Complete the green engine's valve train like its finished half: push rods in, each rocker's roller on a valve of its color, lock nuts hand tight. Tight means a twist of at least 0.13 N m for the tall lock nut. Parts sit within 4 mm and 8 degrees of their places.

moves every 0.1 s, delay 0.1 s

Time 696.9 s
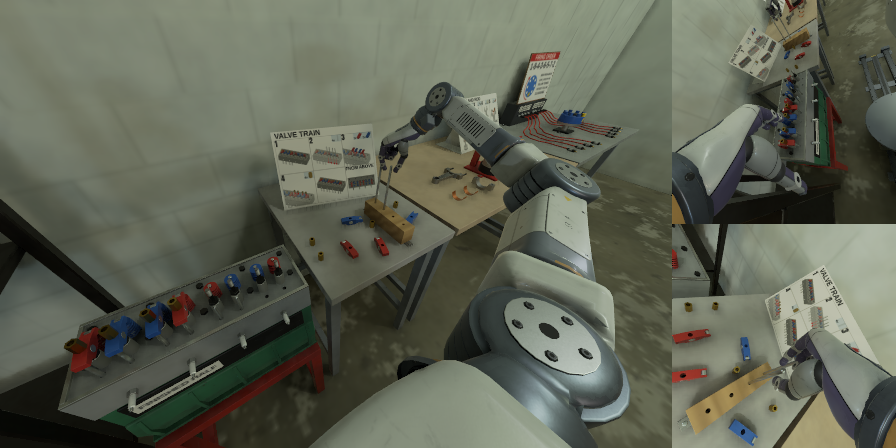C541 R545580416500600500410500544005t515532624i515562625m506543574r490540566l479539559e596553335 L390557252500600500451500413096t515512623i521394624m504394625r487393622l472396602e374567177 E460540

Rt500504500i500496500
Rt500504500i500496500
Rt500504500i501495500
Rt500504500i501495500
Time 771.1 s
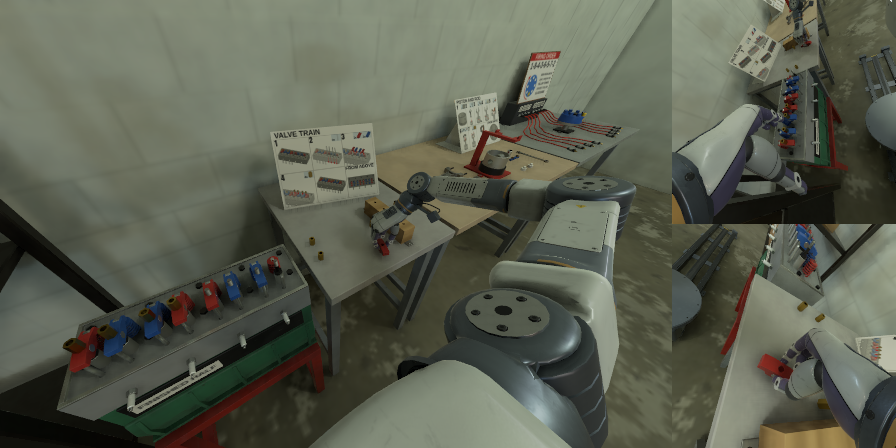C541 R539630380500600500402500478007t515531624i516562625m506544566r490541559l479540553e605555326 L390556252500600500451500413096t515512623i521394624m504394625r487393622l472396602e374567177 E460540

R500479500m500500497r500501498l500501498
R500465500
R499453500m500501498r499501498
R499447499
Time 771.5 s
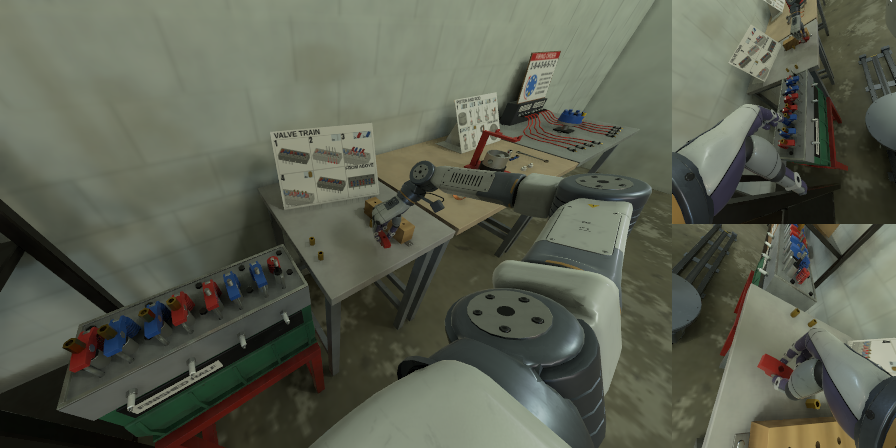C541 R539614380500600500402500479008t515531624i516562625m507545564r490542557l478541552e607553324 L390556252500600500451500413096t515512623i521394624m504394625r487393622l472396602e374567177 E460540

R497445498m500501499r500501499l500501499
R489448495499499500500
R478453490499497500500
R464467484500495499500
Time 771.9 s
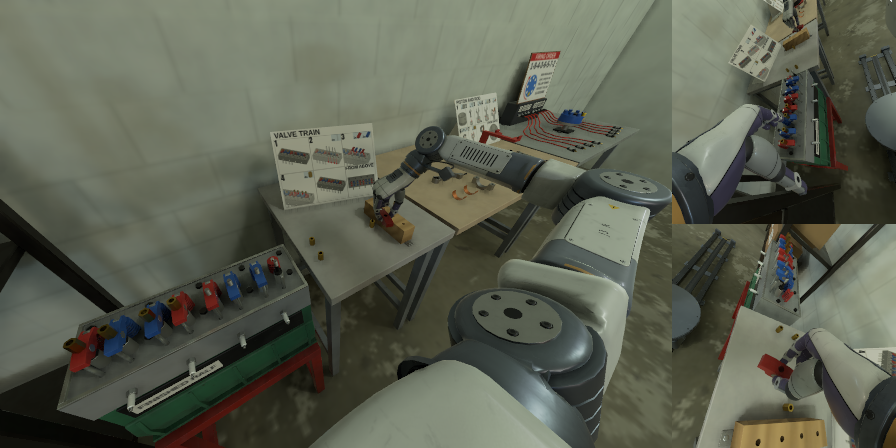C541 R534595378500600500403500477008t515531624i516562625m507545563r490542556l478542551e607552324 L390556252500600500451500413096t515512623i521394624m504394625r487393622l472396602e374567177 E460540

R455481479500494499500
R450491476499494500500
R450496476499494500500e480508521
R450498477499494500500e476506522 Le500498498
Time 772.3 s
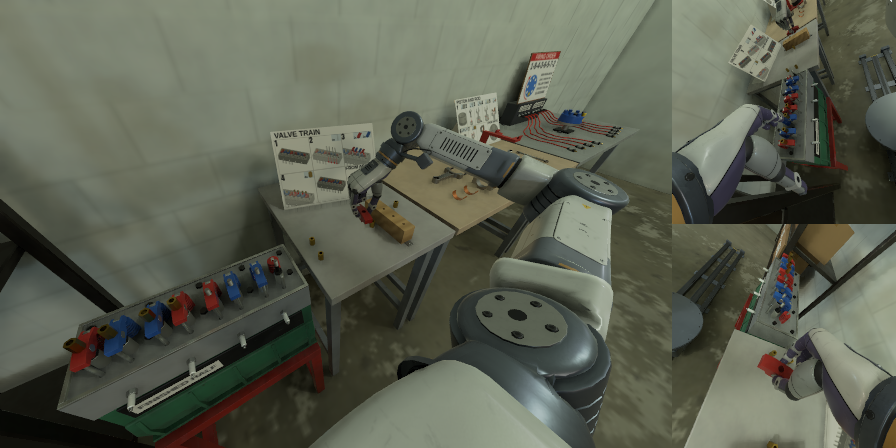C541 R515590368501600499405501468008t515531624i516562625m507545563r490542556l478542551e600556331 L390556252500600500451500413096t515512623i521394624m504394625r487393622l472396602e374567177 E460540

R449498476499493501500
R448497476500493501500
R448498476500493500500
R449498476499494500500
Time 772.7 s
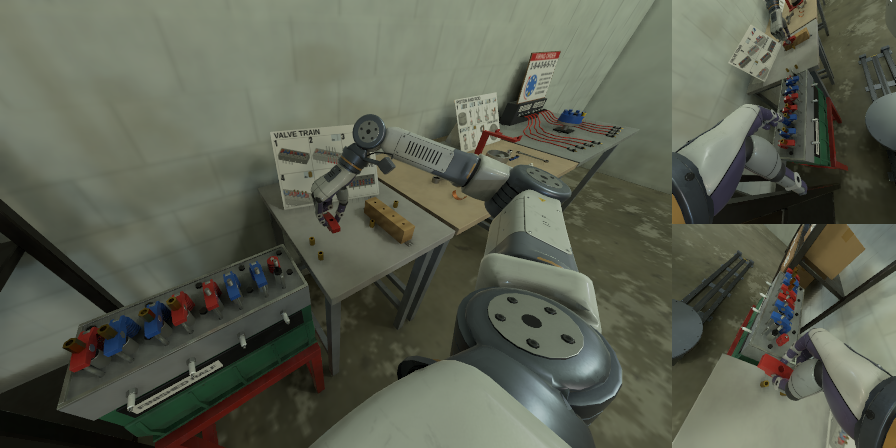C541 R493589358501600499409501459008t515531624i516562625m507545563r490542556l478542551e586559342 L390556252500600500451500413096t515512623i521394624m504394625r487393622l472396602e374567177 E460540

R450498476499494500500
R450498476500494501500e457502519
R451499476500494501500
R460505481500495500500
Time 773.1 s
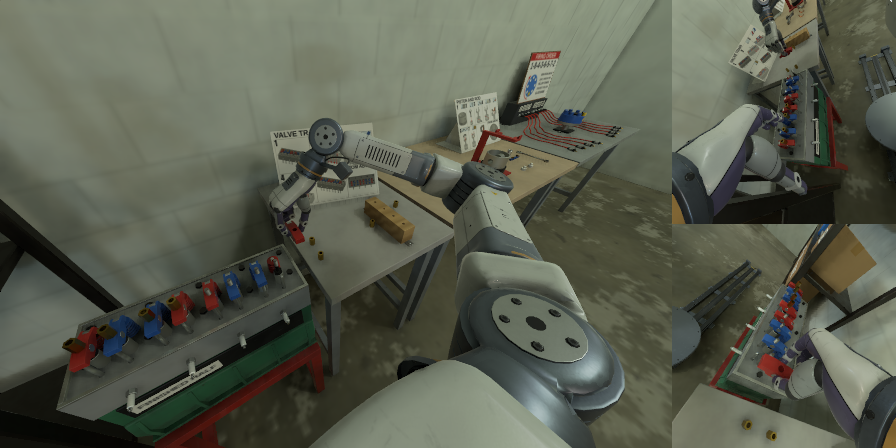C541 R471588348501600498413500451008t515531624i516562625m507545563r490542556l478542551e568560350 L390556252500600500451500413096t515512623i521394624m504394625r487393622l472396602e374566177 E460540

R471511486500496500500
R484517492
R494520497500499501500
R498520499
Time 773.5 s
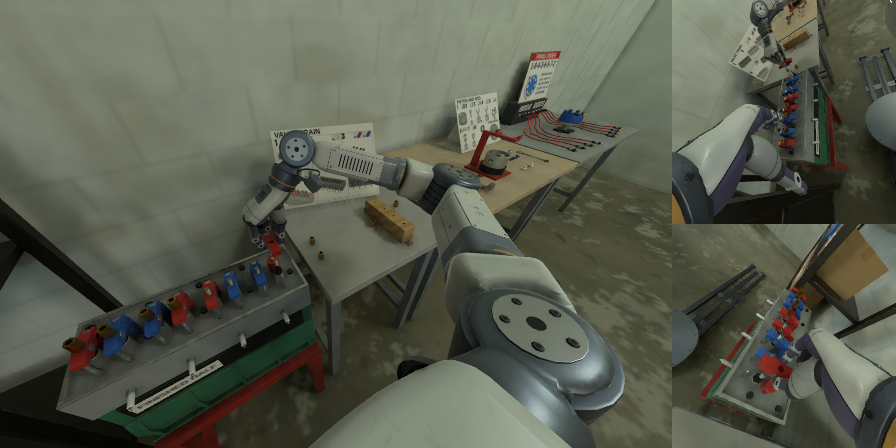C541 R463596344501600498415500447008t515531624i516562625m507545563r490542556l478542551e560563351 L390556252500600500451500413096t515512623i521394624m504394625r487393622l472396602e374567177 E460540

R500517500
R500511500
R500505500
hold
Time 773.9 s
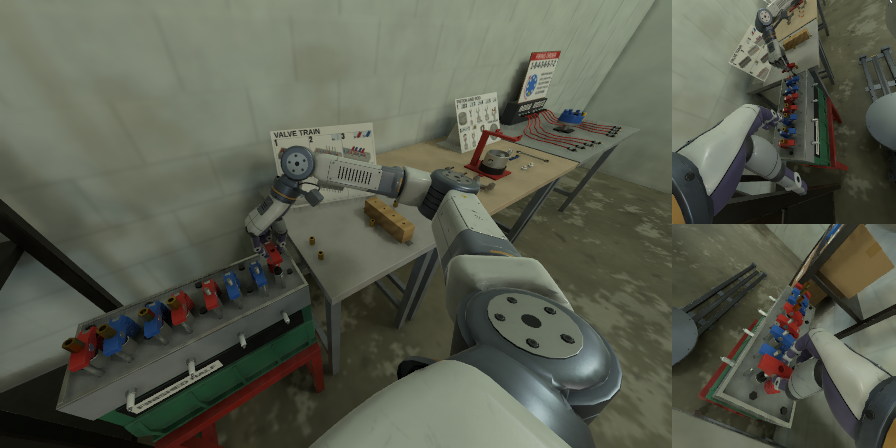C541 R463600344501600498415500447008t515531624i516562625m507545563r490542556l478542551e561566351 L390556252500600500451500413096t515512623i521394624m504394625r487393622l472396602e374567177 E460540

hold
R500500500
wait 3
R501502500501501501500
R501505500502501501500
R501506499502501501500
